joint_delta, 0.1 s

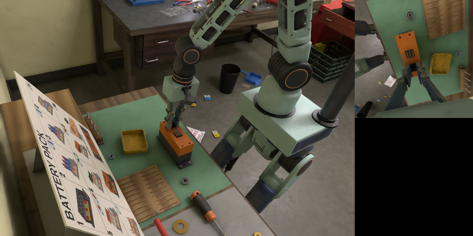R joints 22 14 2 133 -2 30 71, 366 -128 114, 6 -3 -100, 100 0 6, 17. Torso joints 371. Base. Camera 790 469 795, -44 -60 -67, -85 51 11

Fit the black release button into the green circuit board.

R478473488538471448536492 B500500500
